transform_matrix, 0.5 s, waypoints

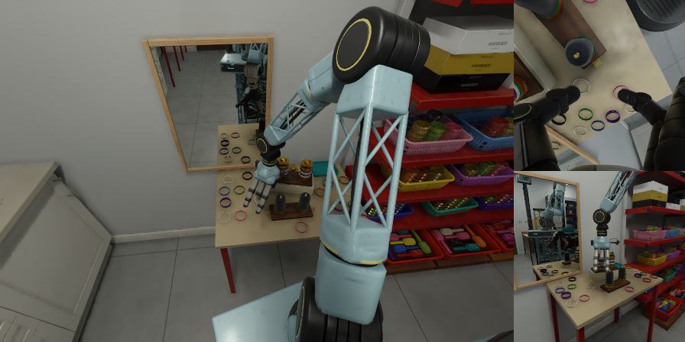R 607 -91 179, -1 1 -100, -58 82 1, 57, tips 0 -41 167, 30 120 161, 0 39 170, -30 124 157. Base. Camera 16 176 955, 66 -24 -71, -34 -94 0
matrix: -0.816 -0.578 -0.013 0.607 -0.578 0.816 0.009 -0.091 0.005 0.014 -1.000 0.179; gripper: 0.057; thumb: 0.000 -0.041 0.167; index: 0.030 0.120 0.161; middle: 0.000 0.039 0.170; ring: -0.030 0.124 0.157
base: 0.000 0.000 0.000

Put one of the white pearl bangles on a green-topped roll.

matrix: -0.815 -0.580 -0.009 0.633 -0.580 0.815 0.010 0.018 0.001 0.013 -1.000 0.138; gripper: 0.052; thumb: 0.000 -0.041 0.165; index: 0.030 0.123 0.158; middle: 0.000 0.040 0.167; ring: -0.030 0.125 0.157
